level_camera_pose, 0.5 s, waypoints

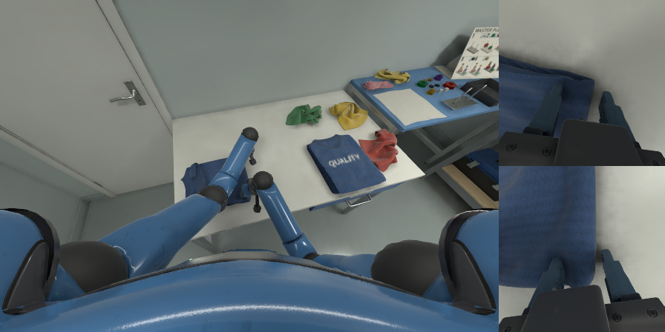R -8 747 322, -25 95 20, 93 19 30, 52. L -51 747 531, -24 96 15, 94 18 29, 52. Base. Head 0 57. Camera 1572, 0 84 54, 100 0 0
R498687330475595520593519530052 L487687383476596515594518529052 B500500500 E500500

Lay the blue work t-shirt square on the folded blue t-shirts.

R497688331475595520594518530052 L487689383477596515594518529052 E501500
